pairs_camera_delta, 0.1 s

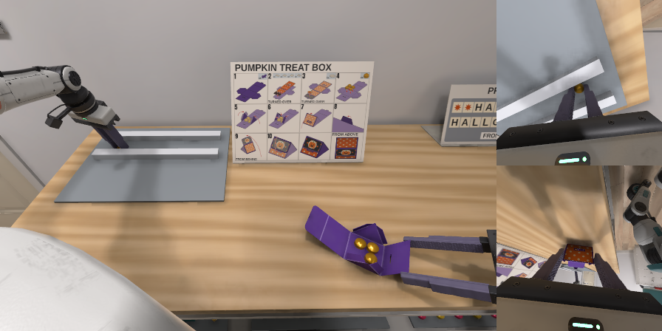R 328 190 465, -71 15 69, -49 59 -64, 75. L -429 -66 769, 8 54 84, -95 -23 24, 23. Base. Head 31 43. Camera 501, 0 -73 -68

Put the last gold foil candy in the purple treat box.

R: position x=+0 y=+0 z=+0 grip=-5 | L: position x=+0 y=-26 z=-25 rotation rx=+0.0 ry=+0.3 rz=-0.4 grip=-3 | base forward=+0 left=+0 turn_left=+0.0 | head pan=-0.1 tilt=+0.0
